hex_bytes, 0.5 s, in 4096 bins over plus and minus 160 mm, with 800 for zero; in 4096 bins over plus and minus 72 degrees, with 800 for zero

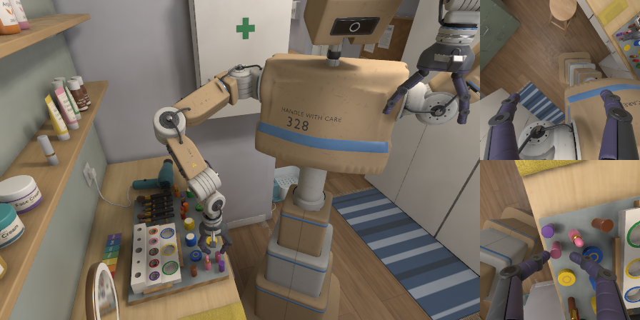R -90 756 593, 0 100 0, -100 0 -3, 30, tips 0 -24 146, 0 23 147. L 418 233 558, 0 100 0, -93 0 38, 126, tips 0 75 146, 0 -74 147. Base. Camera 1620, 0 54 84, 100 1 0

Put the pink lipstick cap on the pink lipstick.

7D97B383E800800800C19800800800800800800800800800800800800000800800800800800800800800800
